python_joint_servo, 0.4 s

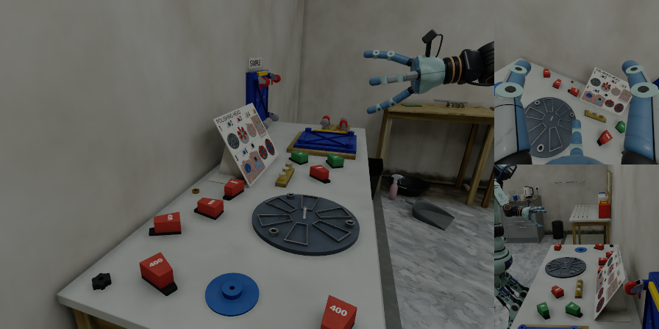R joints 40 -16 133 113 51 -30, 448 -137 432, 98 11 -18, 9 -99 -11, 142, tips 0 -82 147, 71 41 147, -71 41 147. Torso joints 227. Base. Camera 441 662 499, 37 -86 -36, -92 -40 0
arm.servo_j([0.692, -0.278, 2.326, 1.972, 0.897, -0.518])
arm.gripper.move(0.142)
arm.move_thumb(0.000, -0.082, 0.147)
arm.move_index(0.071, 0.041, 0.147)
arm.move_middle(-0.071, 0.041, 0.147)
torso.move(0.227)
base.move(0.000, 0.000, 0.000)

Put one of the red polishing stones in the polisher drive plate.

arm.gripper.move(0.124)
arm.move_thumb(0.000, -0.057, 0.153)
arm.move_index(0.051, 0.029, 0.152)
arm.move_middle(-0.076, 0.044, 0.144)
